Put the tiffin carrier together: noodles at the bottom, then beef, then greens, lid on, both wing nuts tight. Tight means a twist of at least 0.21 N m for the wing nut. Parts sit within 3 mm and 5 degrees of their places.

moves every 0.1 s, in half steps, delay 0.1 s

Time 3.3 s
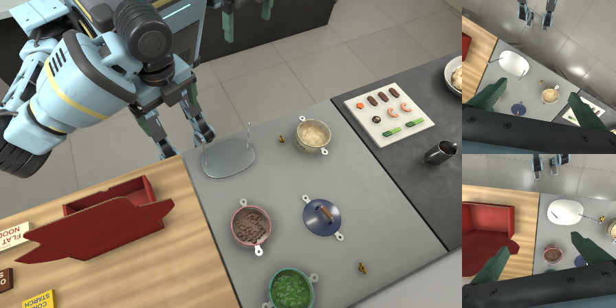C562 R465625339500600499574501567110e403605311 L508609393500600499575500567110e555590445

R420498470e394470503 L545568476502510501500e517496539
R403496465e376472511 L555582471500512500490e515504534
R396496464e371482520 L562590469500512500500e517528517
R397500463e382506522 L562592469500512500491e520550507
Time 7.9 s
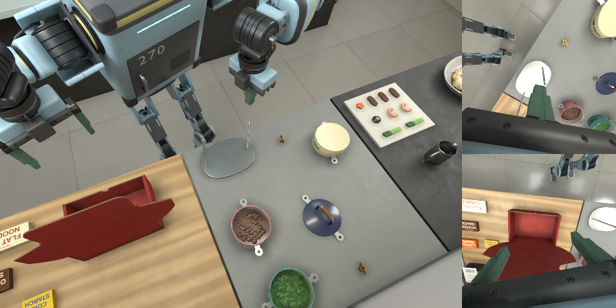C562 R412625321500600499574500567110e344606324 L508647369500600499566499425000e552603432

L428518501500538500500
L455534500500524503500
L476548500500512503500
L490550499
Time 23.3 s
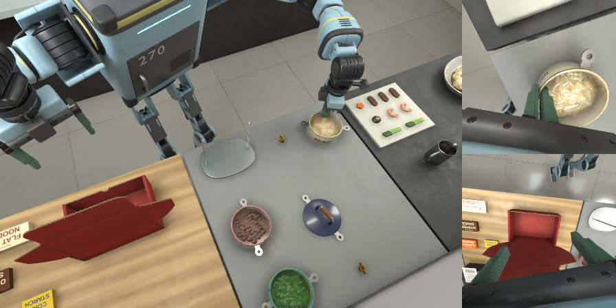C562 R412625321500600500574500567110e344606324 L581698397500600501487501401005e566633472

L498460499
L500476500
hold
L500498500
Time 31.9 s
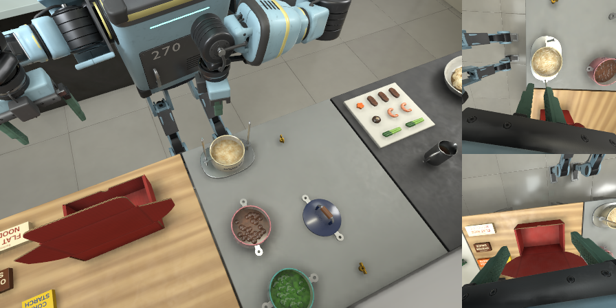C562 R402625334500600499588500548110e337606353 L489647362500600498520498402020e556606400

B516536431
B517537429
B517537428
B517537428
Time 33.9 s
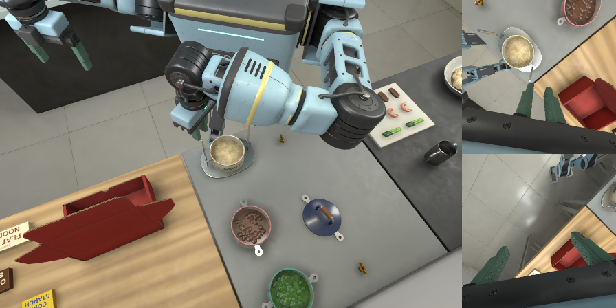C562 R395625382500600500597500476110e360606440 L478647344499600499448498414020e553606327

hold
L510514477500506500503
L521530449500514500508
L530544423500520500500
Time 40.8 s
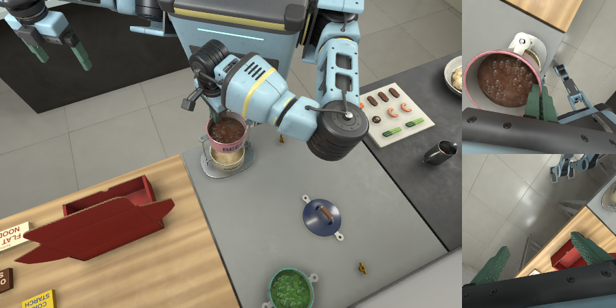C562 R395625382500600500597500476110e360606440 L486665368501600500443501582003e551618327

L500538500501500498500
L502556501
L500560500
L500552503
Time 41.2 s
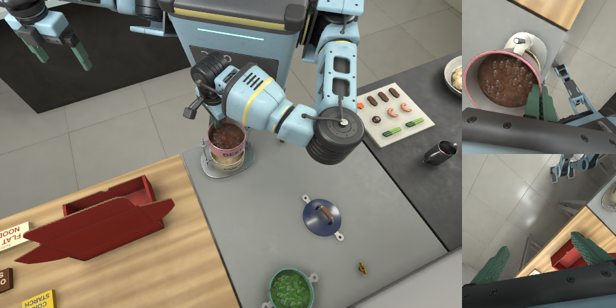C562 R395625382500600500597500476110e360606440 L486675368501600501443500582003e551623327

L500538500e502516501
L500526500e500510500
L500520500e500508500
L502512501e500506500
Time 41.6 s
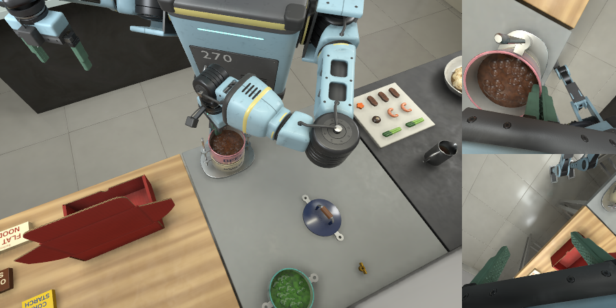C562 R395625382500600500597500476110e360605440 L486683368501600501443500582003e552628327

hold
L500498500
hold
L500500500502500501517
hold
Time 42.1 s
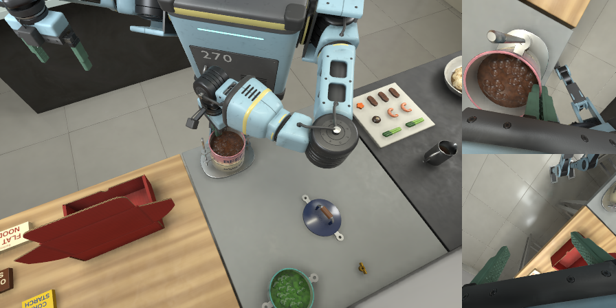C562 R395625382500600500597500476110e360605440 L486684368501600500443500582003e552629327

L500500500
hold
L500494500
L500470500
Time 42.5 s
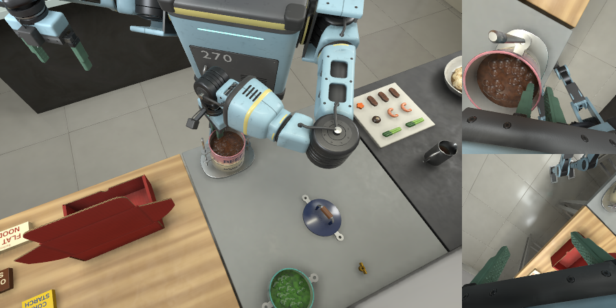C562 R395625382500600500597500476110e360605440 L486684368501600501443499582020e552629327

L502446491498494499503
L520448456500466497500
L539464419501436498503
L551482396500418500500
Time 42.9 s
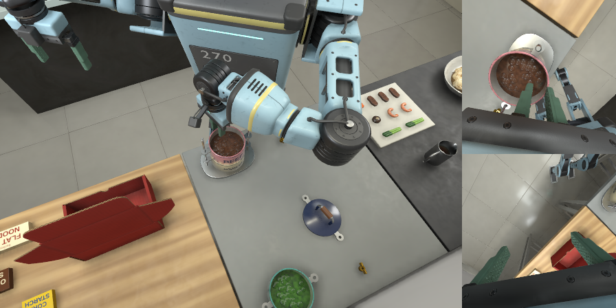C562 R395625382500600499597500476110e360605440 L489674362501600501430500571026e555624326

L553494387498410499503e592490501
L552504386498408499500e583492506
L551506388498408499503
L552510386498408499500
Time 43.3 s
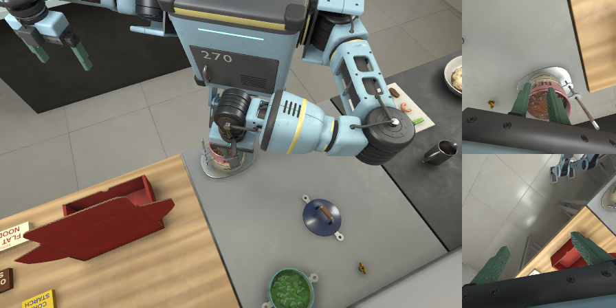C562 R395625382500600500597500476110e360606440 L500673337500600501401500511032e575622326

L552514386498410499504
L552516386498410499500
L552516386498408499503e530502508
L552518386498408499500e519502506
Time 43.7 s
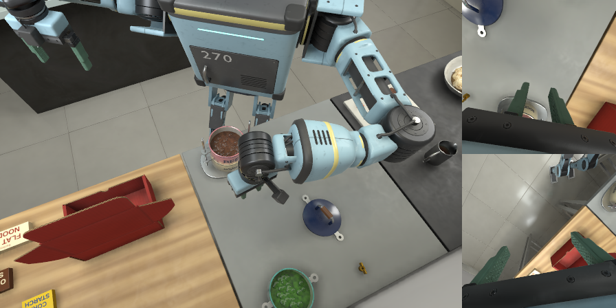C562 R395625382500600500597500476110e360606440 L512676312500600501416501445039e587624328

L552518386498410499503e509504502
L552518386498410499500e496506499
L551518388498410499503e487508497
L547516392498414499500e476504495
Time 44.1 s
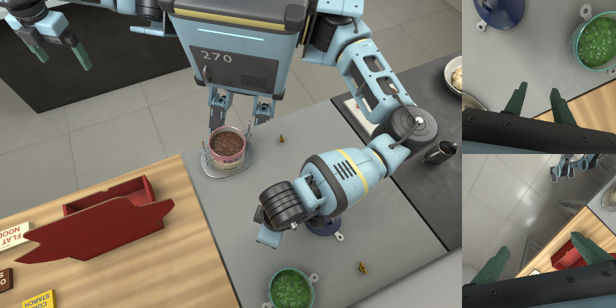C562 R395625382500600500597500476110e360606440 L523680288500600501471501404045e589625329

L540518405498424499500
L527520436497448500500
L513526467497474500500
L502518489498492499500
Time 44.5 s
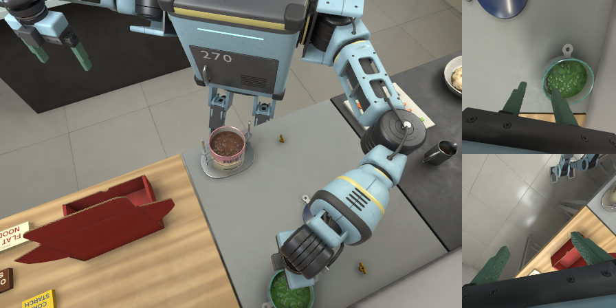C562 R395625382500600500597500476110e360605440 L532685270500600501519501402045e584626328

hold
L498498499500500500500
hold
hold
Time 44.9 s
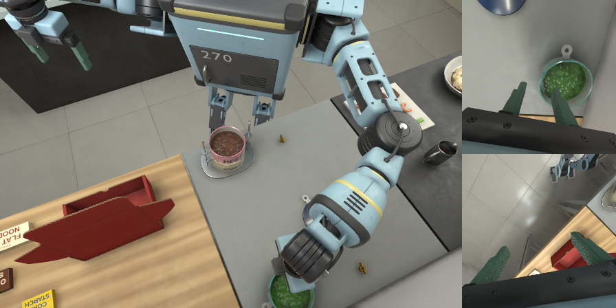C562 R395625382500600500597500476110e360605440 L532686269500600501521501402045e582627328

L499500502
hold
L500512500499500502484
L504530498
L504544498498500499481
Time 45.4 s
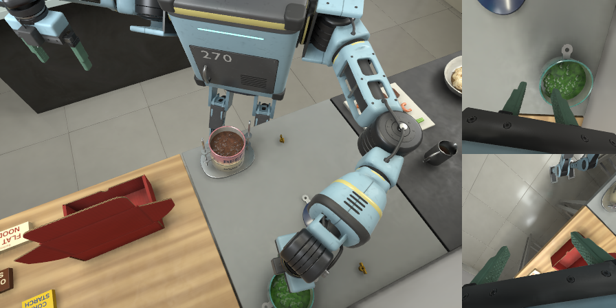C562 R395625382500600500597500476110e360605440 L531687269500600500521500402045e583628328

L501546498
L500540500
L500534500
L500524500499502502474
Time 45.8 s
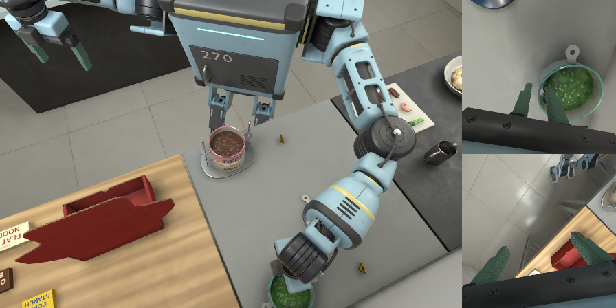C562 R395625382500600500597500476110e360605440 L532696269500600500521500402026e582632328

hold
L500502500500500500500
hold
hold
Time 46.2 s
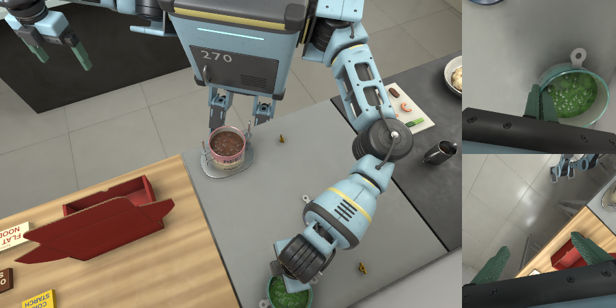C562 R395625382500600500597500476110e360605440 L532699269500600500520500402003e582634328

hold
L500484500
L500456500
L493430517e520462499
L482420551e537458503
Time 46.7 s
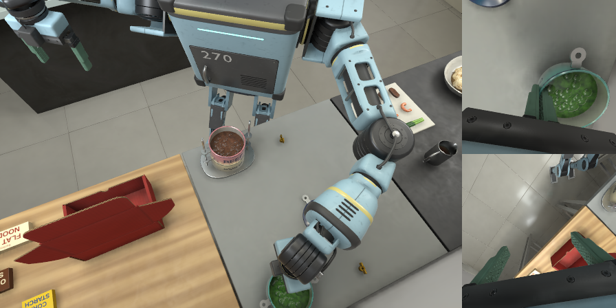C562 R395625382500600500597500476110e360605440 L532695269500600500521500402003e582632328

L471428581500502500500e542468507
L460444600e536478508
L456452608500502500500e526482507
L457458613500504500500e519484506
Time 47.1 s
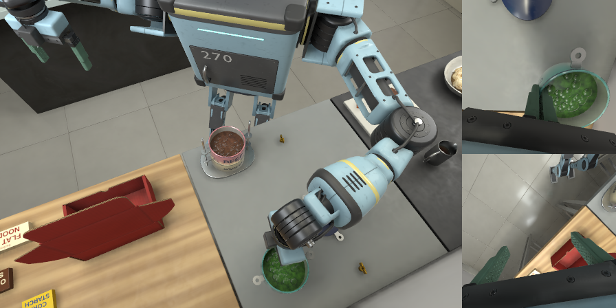C562 R395625382500600500597500476110e360606440 L526681285500600500520500402003e590625329

L458456612e506482502
L457458613500502500500e494484498
L455456612500502500500e484482494
L455456612e474480490
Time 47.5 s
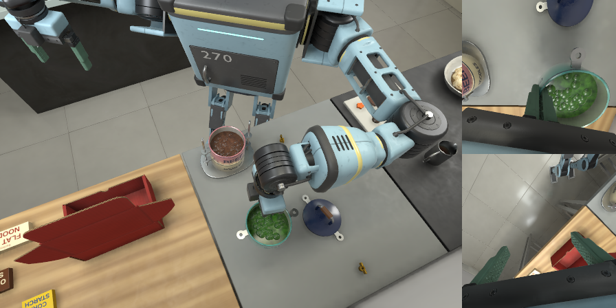C562 R395625382500600500597500476110e360606440 L517672309500600499518500402003e592622330

L455456612500502500500e464478490
L456458611500504500500e452476488
L455456609500504500500e442472487
L456458611e430470489
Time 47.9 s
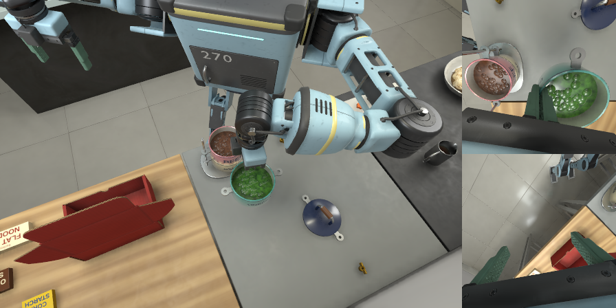C562 R395625382500600500597500476110e360606440 L507662333500600499516499401003e585617328

L455456609500502500500e422464492
L456458608
L460466598500502500500
L466474582
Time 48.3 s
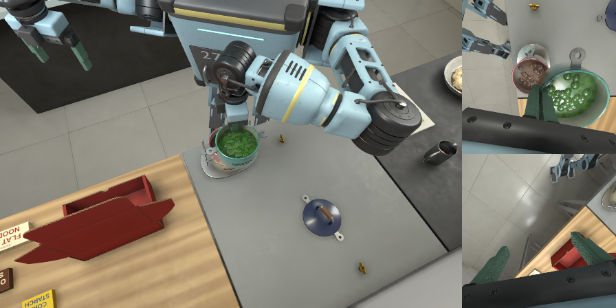C562 R395625382500600500597500476110e360606440 L498654357500600500515500401003e569610326

L476498561500502500500
L486526538
L491544519
L496544507
